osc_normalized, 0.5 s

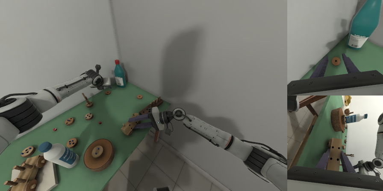R 450 25 763, 13 91 -38, 27 34 90, 43. L 779 230 785, 64 5 -77, 9 -100 0, 60. Base. Head -6 43. Camera 152 -8 1257, 73 -7 -68, -10 -100 0

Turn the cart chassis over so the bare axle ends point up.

[0.000, -0.004, -0.001, 0.017, -0.018, 0.000, 0.49, 0.000, 0.001, -0.036, 0.000, 0.000, 0.000, 0.07, 0.000, 0.000, 0.000, 0.000, 0.000]
